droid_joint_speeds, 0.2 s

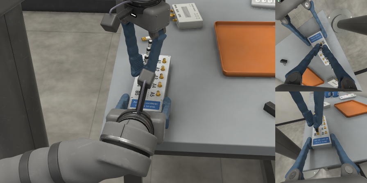R joints 20 24 -24 102 -121 108 -103, 404 -22 24, -28 86 -42, 95 31 0, 69. L joints 98 19 -102 117 -115 93 140, 384 7 82, 0 0 -100, -94 33 0, 8. Camera 694 -627 604, -35 69 -63, 90 45 -1

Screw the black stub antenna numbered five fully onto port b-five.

[0.00, 0.00, 0.00, 0.00, 0.00, 0.00, 0.00, 0.52, 0.10, -0.02, -0.09, 0.00, 0.11, -0.12, -1.00, 1.00]
